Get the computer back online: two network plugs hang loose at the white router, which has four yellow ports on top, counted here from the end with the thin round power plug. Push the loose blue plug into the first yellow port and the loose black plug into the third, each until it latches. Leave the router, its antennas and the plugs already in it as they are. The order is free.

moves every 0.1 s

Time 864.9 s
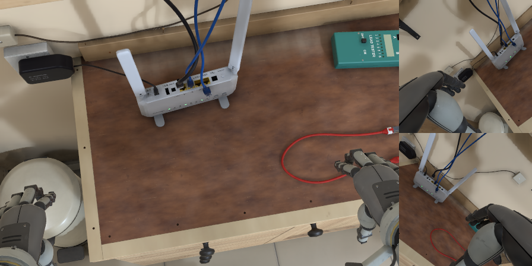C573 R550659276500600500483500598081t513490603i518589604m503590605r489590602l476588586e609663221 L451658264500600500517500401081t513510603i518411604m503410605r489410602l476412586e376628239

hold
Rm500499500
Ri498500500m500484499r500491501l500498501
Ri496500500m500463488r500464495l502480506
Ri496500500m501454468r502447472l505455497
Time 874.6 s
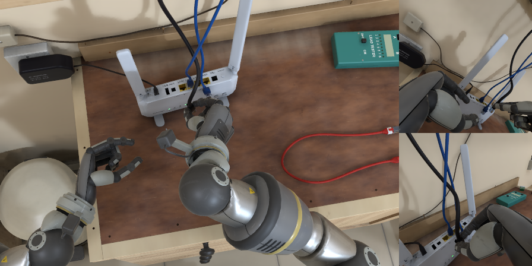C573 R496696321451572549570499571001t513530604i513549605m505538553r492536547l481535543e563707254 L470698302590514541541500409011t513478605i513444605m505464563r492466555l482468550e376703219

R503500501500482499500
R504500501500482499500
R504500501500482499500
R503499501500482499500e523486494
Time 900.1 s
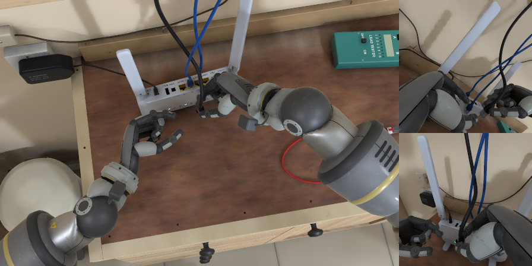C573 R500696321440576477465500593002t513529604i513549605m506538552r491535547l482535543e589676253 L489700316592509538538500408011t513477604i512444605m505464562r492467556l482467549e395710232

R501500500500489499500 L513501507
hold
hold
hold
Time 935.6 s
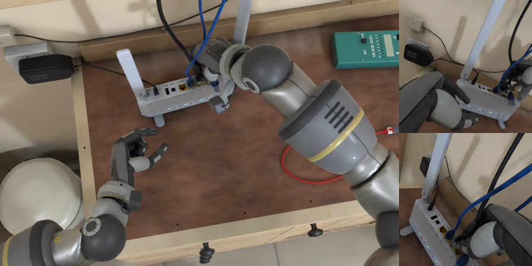C573 R500703339485599497439494579000t511533604i513548606m505538552r491536547l482535543e574674267 L480707309573542554559500420010t512476605i513445606m505464562r492466555l482468550e392704235

hold
R500505500
hold
R501505499
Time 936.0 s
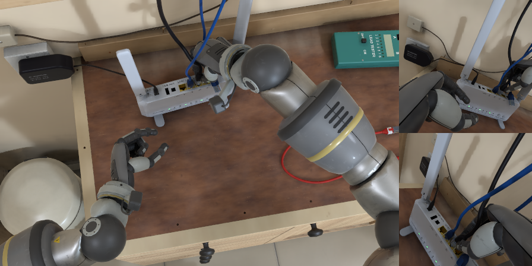C573 R500703339485599497439494579000t511533604i513548606m505538552r491536547l482535543e574674267 L480706309573542554559500420010t512476605i513445606m505464562r492466555l482468550e392704235

R500504498
R499503499
hold
hold
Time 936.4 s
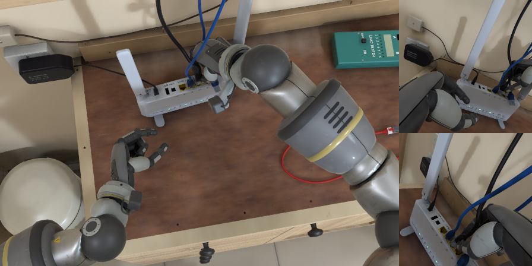C573 R500703339485599497439494579000t511533604i513548606m505538552r491536547l482535543e574674267 L480706309573542554559500420010t512476605i513445606m505464562r492466555l482468550e392704235

hold
R499503499499501500500
R499503499498502499500
R499503499498502499500
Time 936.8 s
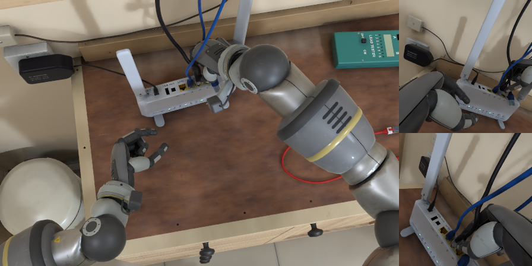C573 R499703339486599496441495580000t511533604i513548606m505538552r491536547l482535543e574674267 L480706309573542554559500420010t512476605i513445606m505464562r492466555l482468550e392704235

R499502499498502499500
R499502499498501499500
R498502499498501499500
hold
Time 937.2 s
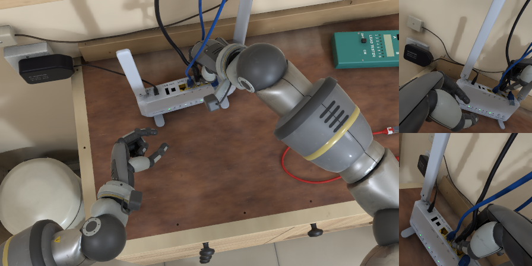C573 R499703339487599494442497582000t511533604i513548606m505538552r491536547l482535543e573674268 L480706310573542554559500420010t512476605i513445606m505464562r492466555l482468550e392704235

hold
hold
R500502499499502500500
R500502499499505500500
R500502499500505500500
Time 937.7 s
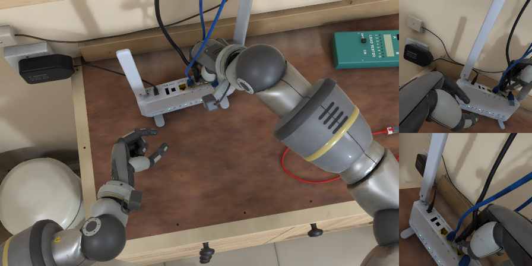C573 R499703339486599494445497584000t511533604i513548606m505538552r491536547l482535543e573674268 L480706310573542554559500420010t512476605i513445606m505464562r492466555l482468550e392704235

R499502500500505500500
R499502500499505500500
R499502500499505500500
R500502500500505500500
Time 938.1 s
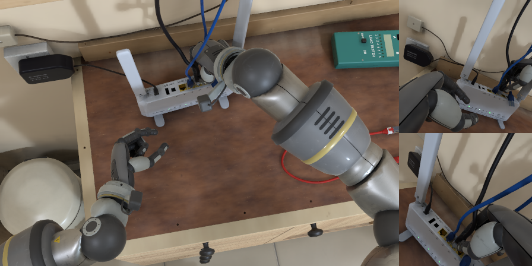C573 R499703339486599495452497588000t510533604i513548606m505538552r491536547l482535543e573674268 L480706309573542554559500420010t512476605i513445606m505464562r492466555l482468550e392704235

R500502500500505500500
hold
hold
hold
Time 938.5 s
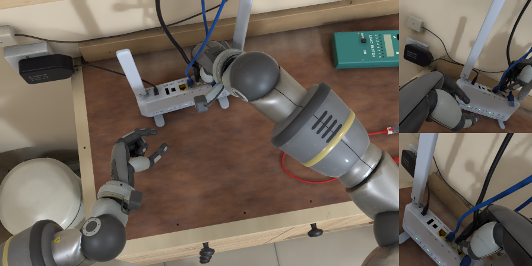C573 R499703339485599496456497590000t509533604i513548606m505538552r491536547l482535543e574674267 L480706309573542554559500420010t512476605i513445606m505464562r492466555l482468550e392704235

hold
R499502500499502500500
R499502500499503500500
R499502500500503500500
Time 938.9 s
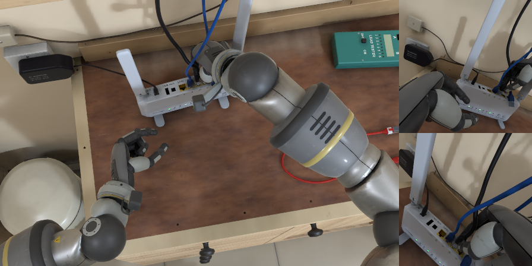C573 R499703339485599496459497591000t509533604i513548606m505538552r491536547l482535543e573674268 L480706309573542554559500420010t512476605i513445606m505464562r492466555l482468550e392704235

R500502500500503500500
R500503500500503500500
R499503501500503500500
Rt509533481i508464477
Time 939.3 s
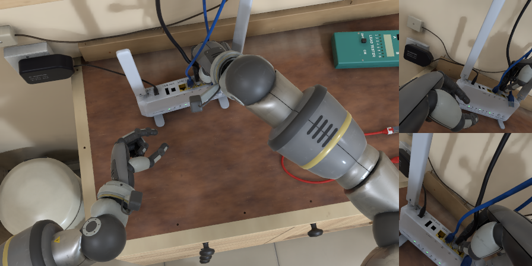C573 R499703339485599497463497593000t508533603i514548606m505538552r491536547l482535543e573674268 L480706309573542554559500420010t512476605i513445606m505464562r492466555l482468550e392704235

hold
R500502500
hold
hold
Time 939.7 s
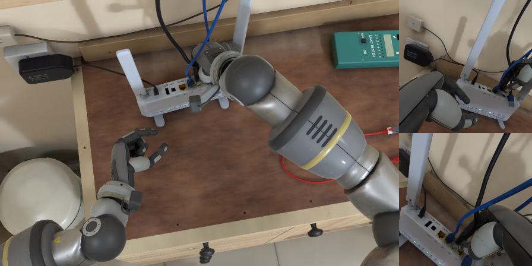C573 R499703339485599497463497593000t508534603i514548606m505538552r491536547l482535543e573674268 L480706309573542554559500420010t512476605i513445606m505464562r492466555l482468550e392704235

R500502500499499500500t509531483i507466479
R500503500499498500500t509528485i507468482
Rt508526487i506470484
R500503500499498500500t508525488i506472485
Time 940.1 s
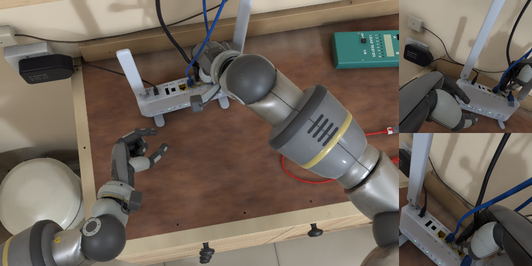C573 R499703339485599497461497592000t508533603i513548606m505538552r491536547l482535543e573674268 L480706309573542554559500420010t512476605i513445606m505464562r492466555l482468550e392704235

Rt508525489i506472486
R499503500500498499500t507524489i505473486
R499503500500497499500i505474487
Rt507524489
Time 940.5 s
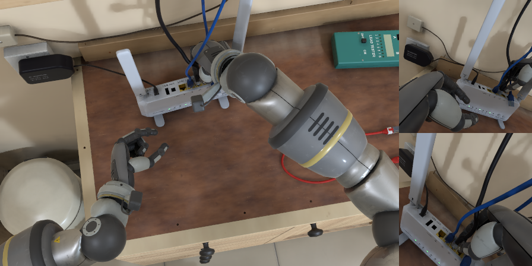C573 R499703339486599497458497591000t508532604i514547606m505538552r491536547l482535543e573674268 L480706309573542554559500420010t512476605i513445606m505464562r492466555l482468550e392704235

Rt507523490
hold
hold
R500503500
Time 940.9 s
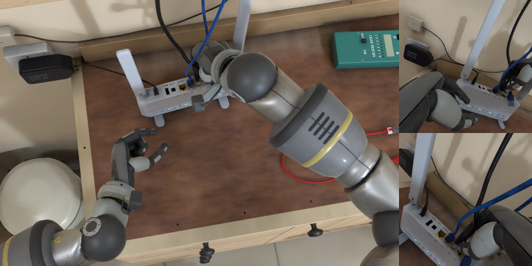C573 R499703339486599497458497591000t508532604i514547606m505538552r491536547l482535543e573674268 L480706309573542554559500420010t512476605i513445606m505464562r492466555l482468550e392704235

R500502500i505475488
R500501500
R499500500
hold
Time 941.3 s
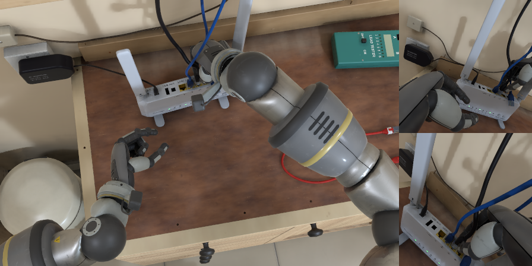C573 R499703339486599496458497591000t508532604i513547606m505538552r491536547l482535543e573674268 L480706310573542554559500420010t512476605i513445606m505464562r492466555l482468550e392704235

hold
hold
R500500500
R500499500
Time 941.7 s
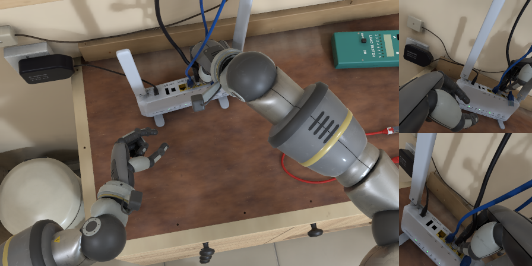C573 R499703339486599496458498591000t508532604i513547606m505538552r491536547l482535543e573674268 L480706310573542554559500420010t512476605i513445606m505464562r492466555l482468550e392704235

R500499500500502500500
R500499500500505501500t506520492i504479490
R500500500500507501500t506514495i503485494
R500501500500507500500t505512497i502487496
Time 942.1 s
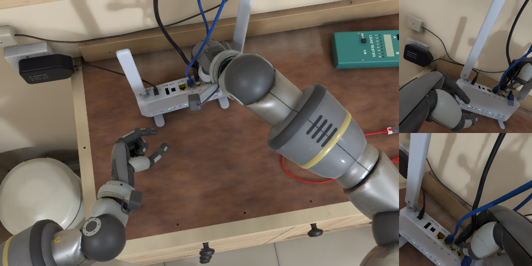C573 R499702339485599498465497594000t508531604i515547606m505538552r491536547l482535543e573674268 L480706310573542554559500420010t512476605i513445606m505464562r492466555l482468550e392704235

R500501500i501487495
Rt505512496
Rt504514496
hold
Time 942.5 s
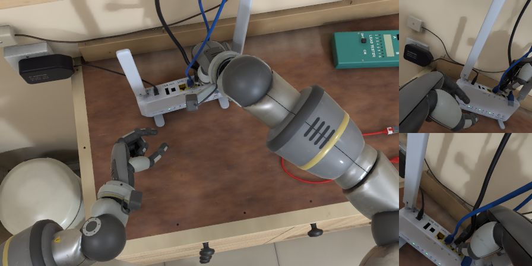C573 R499702339485599498467497594000t510530605i513547606m505538552r491536547l482535543e573674268 L480706310573542554559500420010t512476605i513445606m505464562r492466555l482468550e392704235

hold
hold
R500501501499498500500
R500501501499496500500
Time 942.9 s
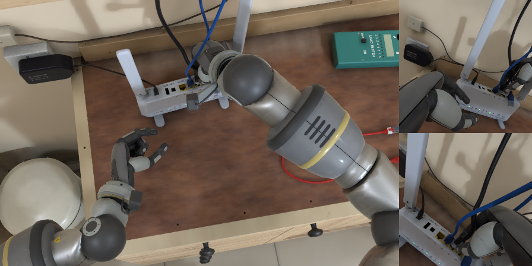C573 R499702339485599497465498594000t510530605i513547606m505538552r491536547l482535543e573674268 L480706310573542554559500420010t512476605i513445606m505464562r492466555l482468550e392704235

R501500501500494500500
R501500501500494500500
hold
hold
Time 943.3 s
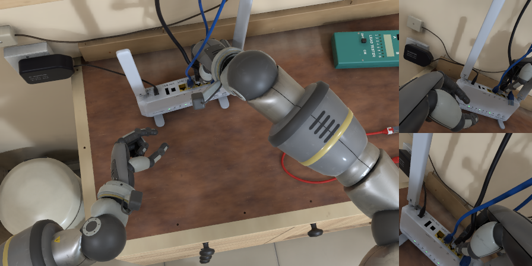C573 R499702339485599496459498591000t510530605i513547606m505538552r491536547l482535543e573674268 L480706310573542554559500420010t512476605i513445606m505464562r492466555l482468550e392704235

hold
hold
R500502500
hold
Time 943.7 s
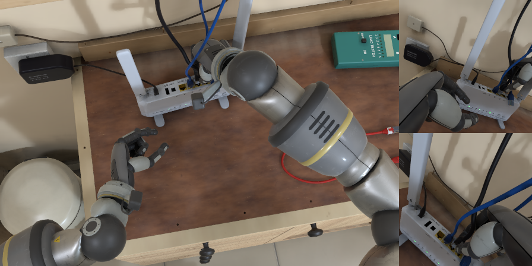C573 R499702339485599496459498591000t510530605i513547606m505538552r491536547l482535543e573674268 L480706310573542554559500420010t512476605i513445606m505464562r492466555l482468550e392704235

R500503500
R501503500
R501504500t504516495i503486495
Rt504518494i503484494
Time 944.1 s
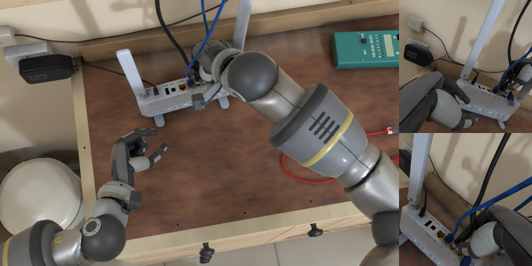C573 R499703339485599496459497591000t510530605i515546606m505538552r491536547l482535543e573674268 L480706309573542554559500420010t512476605i513445606m505464562r492466555l482468550e392704235

R500504500t504520492i503481492
Rt504522491i501479490
Rt505524490i502478489
Rt506526489i504476488
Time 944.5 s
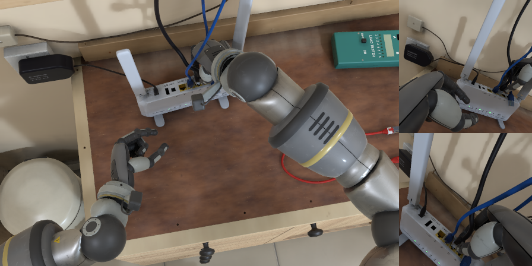C573 R499703339485599496459497591000t509531605i514546606m505538552r491536547l482535543e573674268 L480707309573542554559500420010t512476605i513445606m505464562r492466555l482468550e392704235

Ri504476488
hold
Rt506524490i504478489
R501503500t506522492i504480491
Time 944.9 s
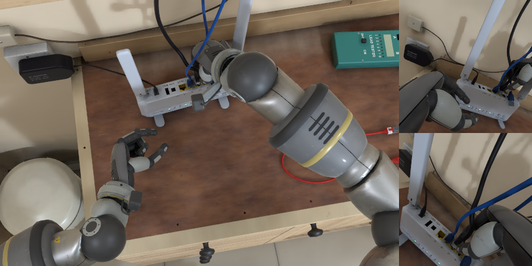C573 R499703339485599496459497591000t509531605i514546606m505538552r491536547l482535543e573674268 L480706309573542554559500420010t512476605i513445606m505464562r492466555l482468550e392704235

Rt505520493i503481492
R501502500t505519493i503483493
R501501500t505518493
Rt505518494i503484494
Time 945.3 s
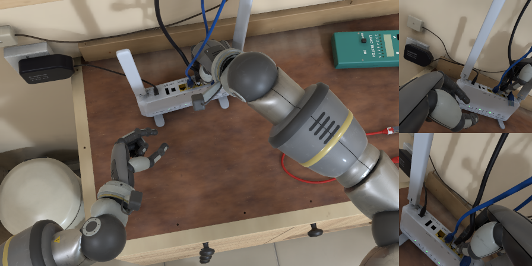C573 R499703339485599496459497591000t509530605i513546606m505538552r491536547l482535543e573674268 L480707310573542554559500420010t512476605i513445606m505464562r492466555l482468550e392704235

R501501499
Rt505517495i503484494
R500501500
hold
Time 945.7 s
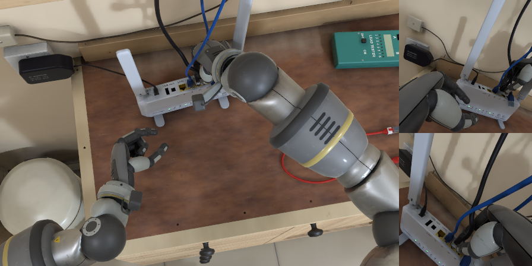C573 R499702339485599496459498591000t509530605i514546606m505538552r491536547l482535543e573674268 L480706310573542554559500420010t512476605i513445606m505464562r492466555l482468550e392704235

hold
hold
R500501500500502500500
R500501500500504500500
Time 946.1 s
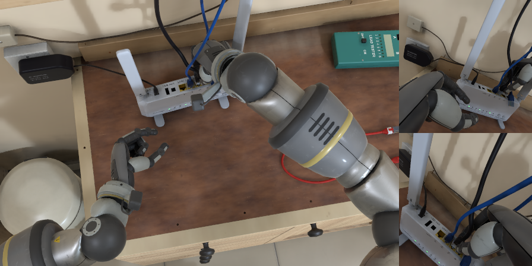C573 R499702339485599497461497592000t509530605i515546606m505538552r491536547l482535543e573674268 L480706310573542554559500420010t512476605i513445606m505464562r492466555l482468550e392704235

R500501500500504500500
R500501500500504500500
R500501500500505500500e501497501
R500501500500505500500
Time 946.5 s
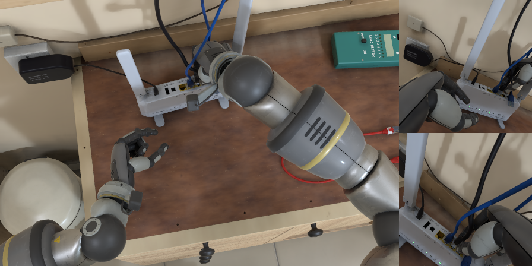C573 R499702339485599498468497595000t509530605i515546606m505538552r491536547l482535543e573674268 L480707309573542554559500420010t512476605i513445606m505464562r492466555l482468550e392704235

R500501500
R500502500
hold
R500503500
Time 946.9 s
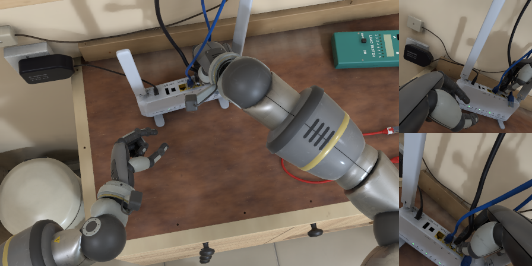C573 R499703339485599498469497595000t509530605i515546606m505538552r491536547l482535543e573674268 L480706309573542554559500420010t512476605i513445606m505464562r492466555l482468550e392704235

hold
hold
R500503501498500499500
R499503501496500499500
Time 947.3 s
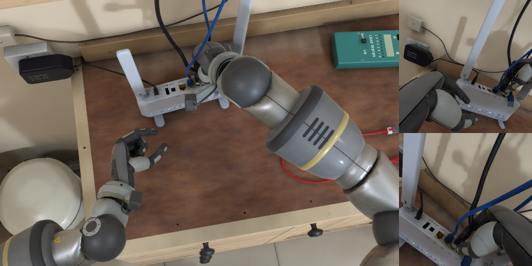C573 R499703339486599497469498595000t509530605i515546606m505538552r491536547l482535543e573674268 L480706309573542554559500420010t512476605i513445606m505464562r492466555l482468550e392704235

R499504501496500499500
R500504501496500499500
R500505501496500499500
R499505502496500499500
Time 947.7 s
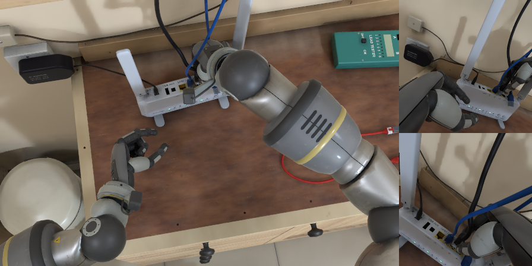C573 R499703339487599493469503595000t509530605i515546606m505538552r491536547l482535543e571673269 L480706309573542554559500420010t512476605i513445606m505464562r492466555l482468550e392704235

R500505502495499499500
R500506501495499499500
R500506501497500499500
hold
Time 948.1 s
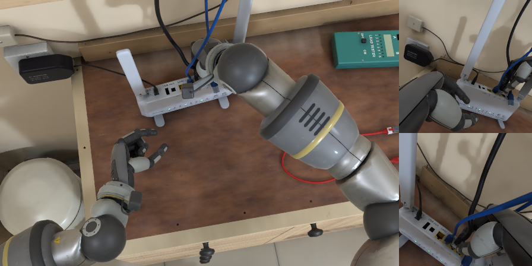C573 R499703340488599489469507595000t509530605i515546606m505538552r491536547l482535543e570672270 L480706309573542554559500420010t512476605i513445606m505464562r492466555l482468550e392704235

hold
hold
R500504500
R500503499
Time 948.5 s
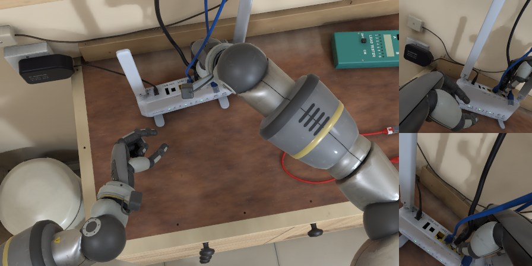C573 R499703340488599489469507595000t509530605i515546606m505538552r491536547l482535543e570672271 L480707309573542554559500420010t512476605i513445606m505464562r492466555l482468550e392704235

hold
hold
R501503500
hold
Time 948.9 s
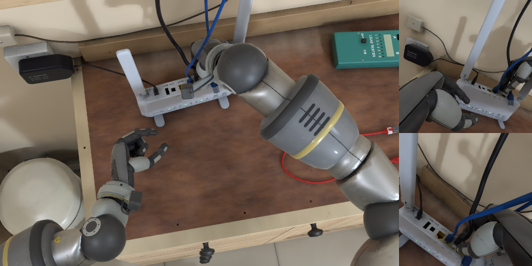C573 R499703339488599489469507595000t509530605i515546606m505538552r491536547l482535543e570672270 L480706309573542554559500420010t512476605i513445606m505464562r492466555l482468550e392704235

R501502499
hold
hold
hold
hold
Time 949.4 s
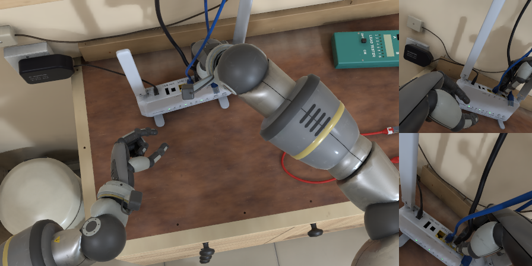C573 R499703339488599489469507595000t509530605i515546606m505538552r491536547l482535543e570672270 L480706309573542554559500420010t512476605i513445606m505464562r492466555l482468550e392704235

R500502501
hold
R500502501
hold
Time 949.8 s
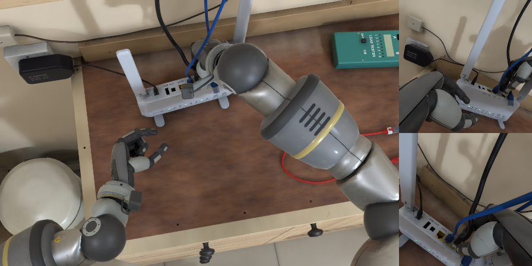C573 R499703339488599489469507595000t509530605i515546606m505538552r491536547l482535543e570672270 L480706309573542554559500420010t512476605i513445606m505464562r492466555l482468550e392704235

hold
hold
hold
R500502501
hold
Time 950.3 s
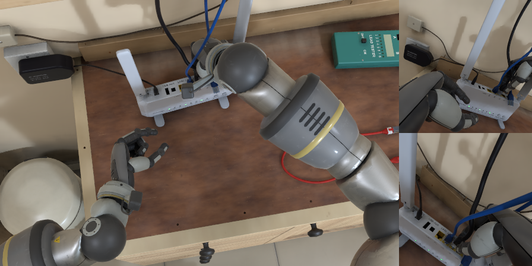C573 R499702339488599489469507595000t509530605i515546606m505538552r491536547l482535543e570672271 L480706309573542554559500420010t512476605i513445606m505464562r492466555l482468550e392704235

hold
hold
R500503501
R500504501
R500505500
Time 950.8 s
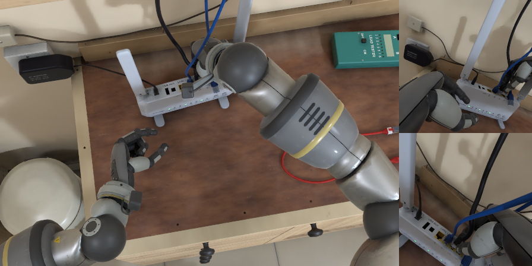C573 R499703340488599489469507595000t509530605i515546606m505538552r491536547l482535543e570672271 L480706309573542554559500420010t512476605i513445606m505464562r492466555l482468550e392704235

R500506500
hold
R500506500
hold
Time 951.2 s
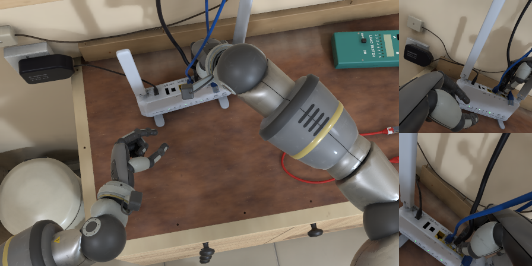C573 R499703339488599489469507595000t509530605i515546606m505538552r491536547l482535543e570673270 L480706309573542554559500420010t512476605i513445606m505464562r492466555l482468550e392704235

hold
hold
R501506501498498500500t506526490i504476489m500500501r500500501
R500507501498495500500t507536481i506466479
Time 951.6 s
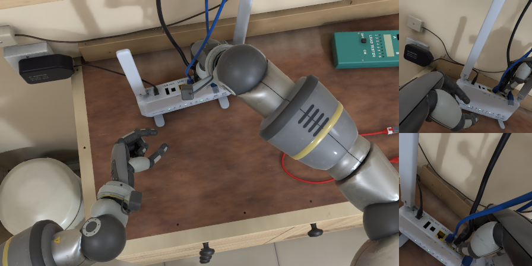C573 R499703340488599489468507595000t509530605i514546606m505538553r491536547l482535543e570673270 L480706309573542554559500420010t512476605i513445606m505464562r492466555l482468550e392704235

R500507501498493500500t508538479i507464477
R500507500498492500500t509539479
R500507501498492500500r500500499
R500508501498492500500m500500499
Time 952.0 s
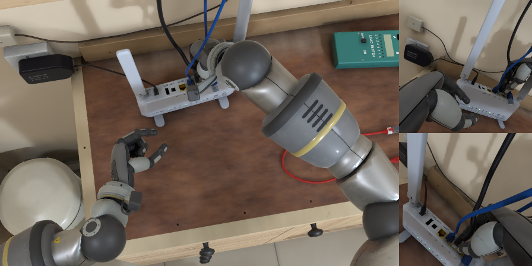C573 R499704340490599488459507591000t509530605i514545606m505538553r491536548l482535543e569673270 L480706309573542554559500420010t512476605i513445606m505464562r492466555l482468550e392704235

R500509501498493500500
hold
R500510500
hold
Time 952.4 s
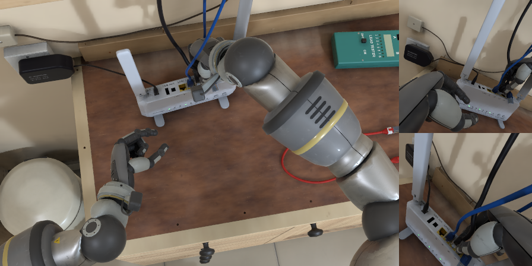C573 R499704340490599488453506588000t509530605i514545606m505538553r491536547l482535543e569673270 L480706309573542554559500420010t512476605i513445606m505464562r492466555l482468550e392704235

hold
R500509501
hold
hold
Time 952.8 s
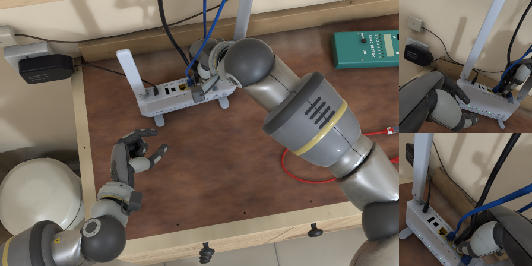C573 R499704340490599488453506588000t509530605i514545606m505538552r491536547l482535543e569673270 L480706309573542554559500420010t512476605i513445606m505464562r492466555l482468550e392704235

hold
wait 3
R500510500
R500511500
R500512500
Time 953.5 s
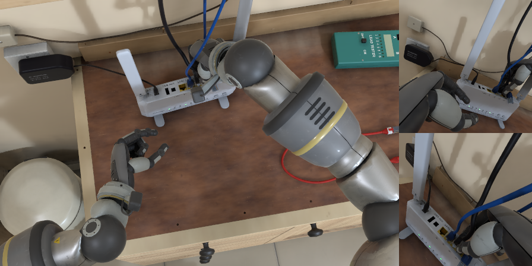C573 R499705340490599488453506588000t509530605i514545606m505538552r491536547l482535543e569673270 L480706309573542554559500420010t512476605i513445606m505464562r492466555l482468550e392704235

R500512500
R500513500
hold
R500513500
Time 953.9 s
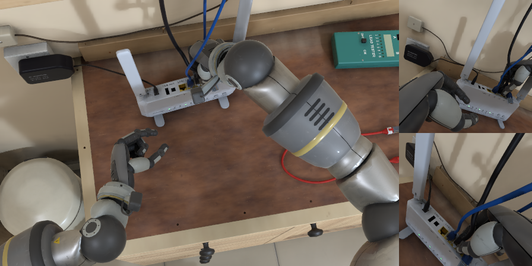C573 R499705340490599488453506588000t509530605i514545606m505538552r491536547l482535543e569674270 L480706309573542554559500420010t512476605i513445606m505464562r492466555l482468550e392704235

R500513500
R501513500
R501514500
hold
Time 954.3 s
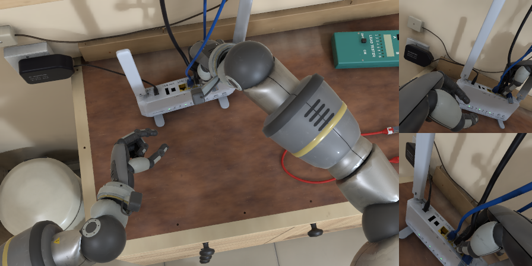C573 R499705340490599489453505588000t509530605i514545606m505538552r491536547l482535543e570674270 L480706309573542554559500420010t512476605i513445606m505464562r492466555l482468550e392704235

hold
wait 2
R501514500
R501515499
R501516499
